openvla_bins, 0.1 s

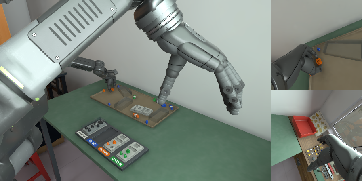R 105 17 380, 3 90 44, 99 4 -14, 96, tips 15 -12 123, 21 106 124, 4 106 125, -13 107 122, -28 104 102. L -162 -14 1467, 5 87 48, -37 47 -80, 21, tips 15 -21 124, 15 -72 125, 6 -43 74, -10 -40 66, -22 -39 59. Base. Camera 661, -3 -89 -45

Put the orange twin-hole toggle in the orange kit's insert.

128 128 128 128 128 128 255 128 128 128 128 128 128 128 128 128 128 128 128 128 128 128 128 128 128 128 128 128 15 128 125 128 128 131 128 128 128 128 128 128 128 128 128 128 128 128 128
